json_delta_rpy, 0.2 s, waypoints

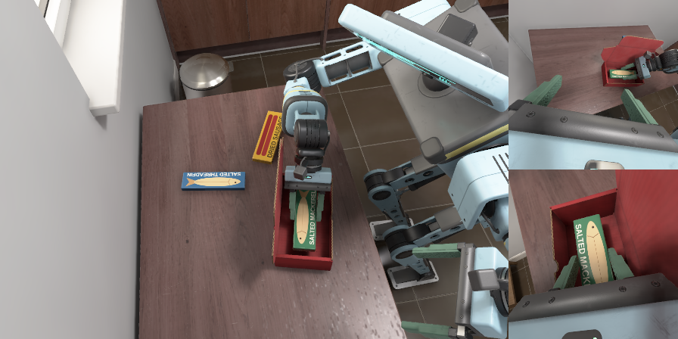R 491 152 55, 16 63 -76, 97 -25 0, 55. L 390 449 330, 64 -36 -68, -46 -89 5, 110. Base. Camera 631 621 974, -3 -56 -82, -99 14 -6

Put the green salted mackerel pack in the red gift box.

{"right": {"position": {"x": 0.4, "y": -0.1, "z": -21.4}, "rotation": {"roll": 0.0, "pitch": -0.1, "yaw": 0.0}, "grip": 0.48}, "left": {"position": {"x": -0.1, "y": -0.2, "z": 0.2}}}
